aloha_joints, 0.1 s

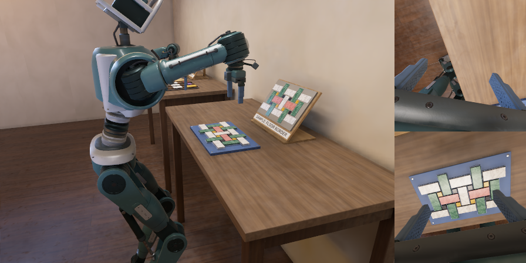R joints 109 17 -102 88 -71 85 69, 466 -28 182, 0 0 -100, -1 -100 0, 110. L joints 130 99 -117 127 -87 104 -90, 293 411 152, 0 0 -100, 86 -50 0, 110. Torso joints 401. Base. Camera -15 -1125 485, 25 90 -36, 96 -28 -3
[2.270, 1.736, -2.044, 2.224, -1.527, 1.810, -1.579, 1.00, 1.905, 0.289, -1.783, 1.531, -1.247, 1.476, 1.203, 1.00, 0.401, 0.000, 0.000, 0.000]

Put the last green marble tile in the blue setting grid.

done
